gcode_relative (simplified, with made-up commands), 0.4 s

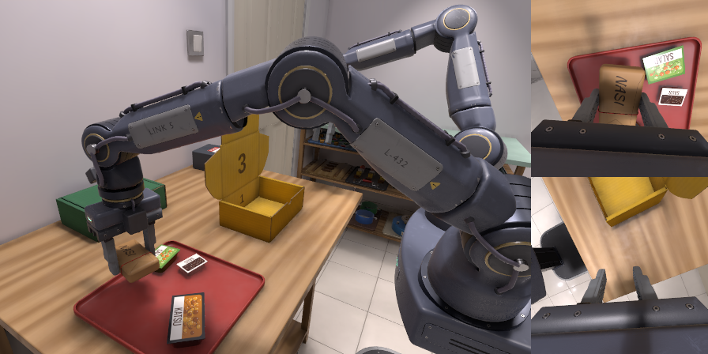R 468 -228 981, 0 27 -96, 94 -34 -9, 41. L 611 389 863, 0 0 -100, -23 -97 0, 58. Base. Camera 190 683 1226, 43 -82 -38, -88 -48 4

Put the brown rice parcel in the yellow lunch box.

T1 G91 G1 X0.1 Y-0.3 Z-0.1
T2 G91 G1 X-29.1 Y-85.4 Z16.8 A0.1 B0.1 C3.2 S55.1
